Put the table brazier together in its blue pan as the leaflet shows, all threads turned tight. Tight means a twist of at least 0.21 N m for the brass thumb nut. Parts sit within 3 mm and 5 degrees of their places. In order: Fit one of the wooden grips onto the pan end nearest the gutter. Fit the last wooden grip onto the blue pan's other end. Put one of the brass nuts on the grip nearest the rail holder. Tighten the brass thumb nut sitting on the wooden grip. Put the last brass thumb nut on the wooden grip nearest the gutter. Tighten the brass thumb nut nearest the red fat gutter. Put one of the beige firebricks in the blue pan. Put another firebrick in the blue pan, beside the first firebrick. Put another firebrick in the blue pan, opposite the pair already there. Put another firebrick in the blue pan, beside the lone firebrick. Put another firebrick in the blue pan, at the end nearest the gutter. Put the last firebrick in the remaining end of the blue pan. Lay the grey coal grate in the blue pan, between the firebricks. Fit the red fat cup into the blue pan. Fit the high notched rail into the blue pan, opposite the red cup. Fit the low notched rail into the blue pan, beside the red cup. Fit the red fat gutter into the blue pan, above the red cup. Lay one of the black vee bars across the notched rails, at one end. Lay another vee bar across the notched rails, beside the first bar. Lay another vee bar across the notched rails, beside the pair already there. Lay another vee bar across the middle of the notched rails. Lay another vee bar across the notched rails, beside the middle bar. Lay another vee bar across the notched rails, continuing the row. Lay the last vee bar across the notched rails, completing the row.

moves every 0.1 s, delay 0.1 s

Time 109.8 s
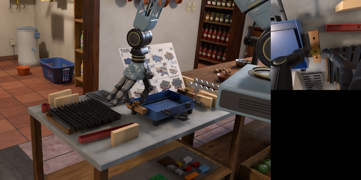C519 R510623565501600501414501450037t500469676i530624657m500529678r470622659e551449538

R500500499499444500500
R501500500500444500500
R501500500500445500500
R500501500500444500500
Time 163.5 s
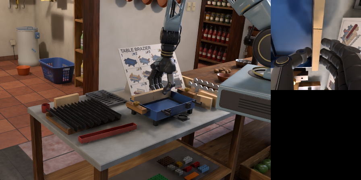C519 R543627619495600507435492575022t500477675i530522678m500522678r470522677e558456562

R500491500e499495491
R499482499e499490484
R491475498t500499500m500501500
R481475496499500499500t500497500i500502500m500503500r500503500
R464480494t500496501i500503501r500503501
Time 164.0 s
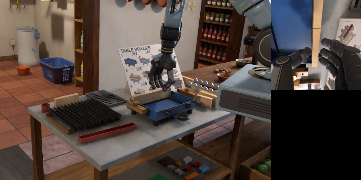C519 R541621618495600507435491575023t500476675i530523678m500522678r470522677e557453556

R450487491499500498500
R443494489499500498500i500502500
R441499488r500501500
R441500488498499499500
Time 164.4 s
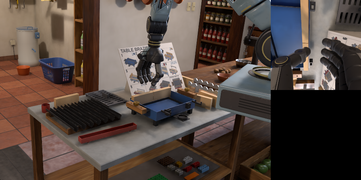C519 R524615616497600505435494575029t500473676i530525678m500525678r470525678e548454546

R441500488
R441500489498500499500
R440501488499500499500e473523483
R440501488499499499500e473525485
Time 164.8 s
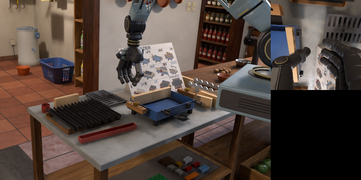C519 R500615612498600502434497575029t500473676i530526678m500525678r470525678e537462539

R441501488499499499500e475526487
R442500490498500499500e477527492
R442500490e478528494
R441500490498500500500e479529495
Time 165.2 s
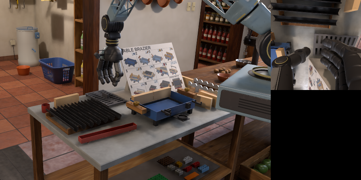C519 R479615608501600501433500575029t500473676i530526678m500525678r470525678e526473534

R441500489
R442500489499500500500
R442501489499500500500
R441503489498499500500
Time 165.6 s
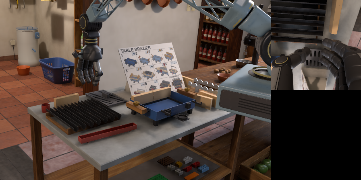C519 R452615604502600498434503575029t500473676i530526678m500525678r470526678e517485532

R443506489
R454515492499500500500
R468523494499500500500
R484526498499500500500
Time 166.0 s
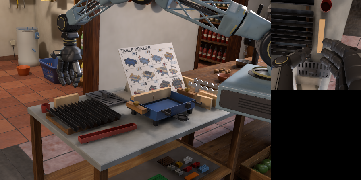C519 R430617600504600496433505574029t500473676i530526678m500525678r470526678e510503535

R495521501
R500512501
hold
hold
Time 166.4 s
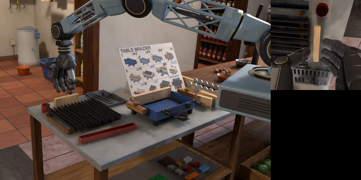C519 R425626600505600496433506574029t500473676i530526678m500525678r470526678e508513538

hold
R500507500
R500515500500499501500
R500519501
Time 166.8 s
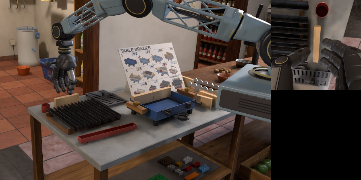C519 R425626600504600496433506574029t500473676i530526678m500525678r470526678e508513538

R500515501t500502500i500499500m500499500r500498500
R501511500t500505500i500495500m500496500r500495500
R501509500i500492500m500492500
Rt500505500i500495500m500496500r500495500
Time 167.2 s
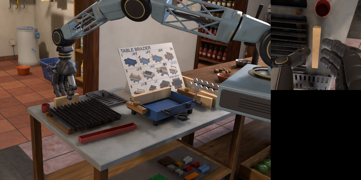C519 R425633600503600496432506573028t500473676i530525678m500525678r470525678e507517539

Rt500505500i500495500m500496500r500495500
R500500500t500505500i500496500m500501500r500495500
R500500500t500504498i500498499m500498499r500498499
Rt500512495i500494498m500494498r500494498
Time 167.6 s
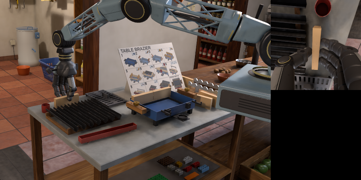C519 R425634600503600496432505573018t500479676i530519678m500520678r470519679e507517539

R500496500t500518492i500490496m500490497r500491496
R500489500m500491497e500495496
R502478500t500518492i500489496m500490497r500489496
R504467499t500517493
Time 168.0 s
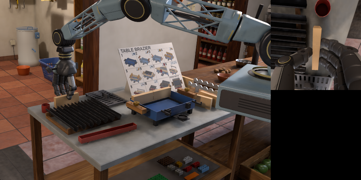C519 R425633600503600496432505573015t500481675i530519678m500519677r470519678e507517539

R512458497
R522453495
R534456492
R544463490500501499500e519444479
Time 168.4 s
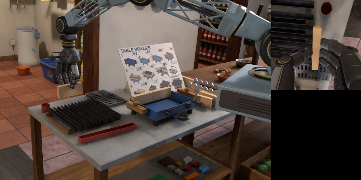C519 R431616598503600496432505573015t500481675i530518678m500518678r470519678e510502535

R551473489e521447478
R555481488e523451481
R557487488e524455484
R559493488e524460487
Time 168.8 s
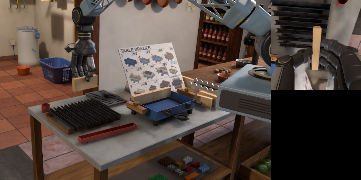C519 R449607594502600496433505574015t500481675i530518678m500518678r470519678e519480527

R558496487e524464489
R558498487e524468491
R558499487500501499500e524470492
R559499488e525471494
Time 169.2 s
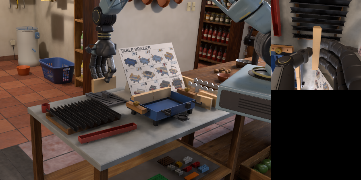C519 R475605587502600496433505574015t500481675i530518678m500518678r470519678e529464522

R559499488e525472496
R559498488e525474497
R558498488e526476498
R558499488499501499500e527478499
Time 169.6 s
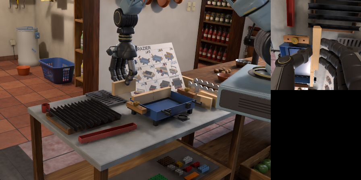C519 R498605581502600496434504575015t500481675i530518678m500518678r470519678e539453520

R558499488e527479500
R559499488
R558499487500500499500
R558500487
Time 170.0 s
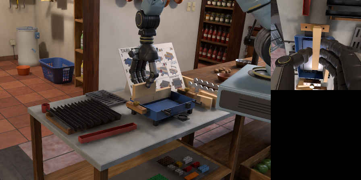C519 R519605577502600495435505576015t500481675i530518678m500518678r470519678e551443520

R552505489
R544513491
R529519494
R513520497
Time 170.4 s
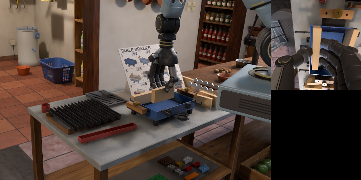C519 R541609571502600496435505576015t500481675i530518678m500518678r470519678e560438523

R503515499
R500507500500501500500
hold
hold
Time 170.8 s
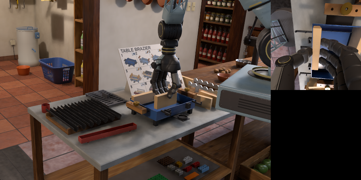C519 R543614570503600496435505576015t500481675i530518678m500518678r470519678e558441528

hold
R499501500
R499503500501499499500
R499507500
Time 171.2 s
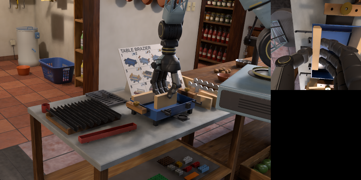C519 R543615570503600496435505576015t500481675i530518678m500518678r470519678e558441528

R500511499t500516494
R501514498e490508509
R502515496e490509509
R500514495e492508510
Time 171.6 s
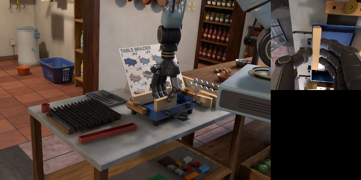C519 R543620570504600496435505576015t500480675i530518678m500518678r470518678e554443530

R501513497e495508512
R501510499501500501500e499505511
R501507499502500502500e502502510
R500505498502500503500e505500510
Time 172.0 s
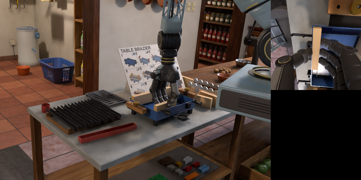C519 R543625569503600497435504576015t500480675i530518678m500518678r470518678e551447534

R500504498502500503500e505500511
R500503498t500515494m500491497r500491497e504500507
Re502500503
hold
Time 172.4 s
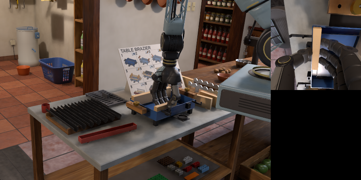C519 R543626569501600500435500576015t500481675i530518678m500518678r470518678e553446538

hold
Rt500511496i500492497m500493498r500493497
Rt500504499i500497499m500498499r500498499
Rt500499500i500501500m500501500r500501500
hold
Rt500499500
Rt500498500i500501500m500501500r500501500
R500501500t500496500i500503500m500503500r500503500
Rt500495500
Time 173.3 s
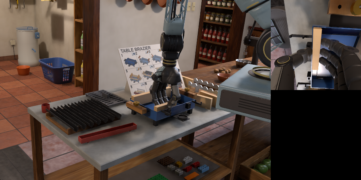C519 R543626569501600500435501576019t500479675i530521678m500521678r470521678e553446537

R500501500
Rt500495501
hold
Rm500499500
Rt500495502
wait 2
R501492499t500495502
R502484501500502500500t500494502
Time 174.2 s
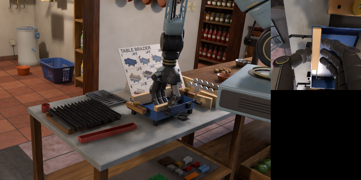C519 R543627569500600500435500576022t500477674i530523678m500522678r470523678e553447538

R510481510501509501500t500498501m500501500
R520485520502517501500t500501500
R532491532502521501500
R539496538502522501500
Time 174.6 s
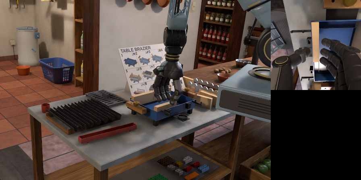C519 R546621571500600501441499581027t500472676i530523678m500522678r470523678e558442534

R543499541502525501500
R543500543503529501500
R543500543504532500500
R543500542504533500500e504506519
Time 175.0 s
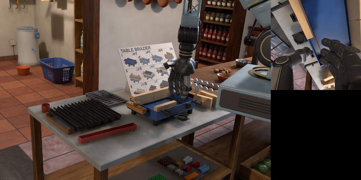C519 R564619588499600504476496597026t500474676i530523678m500523678r470523678e566441546

R543500542504533500500e500509518
R543500543504532499500e498511519
R543500543504529499500e497512520
R542501542503525498500e495515522
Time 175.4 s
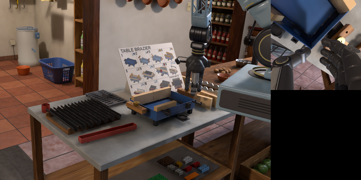C519 R579619602501600508517491598026t500474676i530523678m500523678r470523678e567445554

R539505538503523498500e492518522
R532509532503522498500e489521522
R519514519502516499500e492518520
R507516507501508499500e498513517
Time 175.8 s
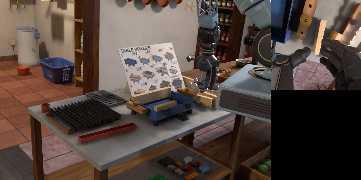C519 R598621620507599511553487584026t500474676i530523678m500523678r470523678e565452563

R500512500e502507510
R499505499e501502504
Re501499500
hold
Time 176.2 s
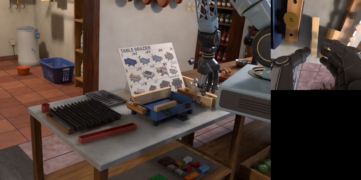C519 R600626621509599511559486580026t500474676i530523678m500523678r470523678e565455568

hold
R500502501
R498505501501500501500
R498509502e503505509
